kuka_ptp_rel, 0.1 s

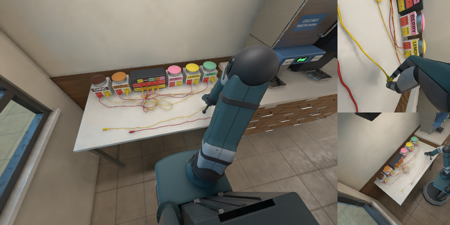R joints 29 22 132 -17 -53, 473 -254 76, 0 -55 -83, 98 18 -12, 2, tips 15 35 124, 16 58 126, 7 45 62. Torso joints 612. Base. Head -12 55. Camera 10 158 733, 56 -12 -82, -21 -98 0

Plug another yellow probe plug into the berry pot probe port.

PTP_REL {A1 -2.30, A2 0.47, A3 -2.19, A4 2.77, A5 -3.77}
GRIP(0.2)
SET_thumb({thumb_x 0.9, thumb_y 2.2, thumb_z -0.7})
